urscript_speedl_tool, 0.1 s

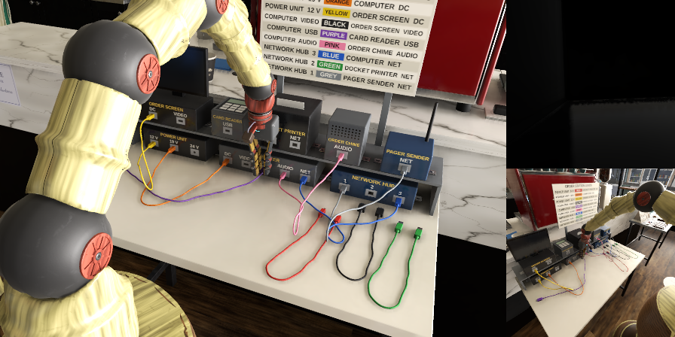R 47 637 1091, 7 98 17, 93 0 -37, 16. Base. Camera 682, 2 51 86, 100 -3 0

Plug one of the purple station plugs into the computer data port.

speedl(in_tool([-0.002, 0.003, -0.001, 0.03, 0.01, 0.01]), a=5)
rq_move(203)
set_base([0.000, 0.000, 0.00])
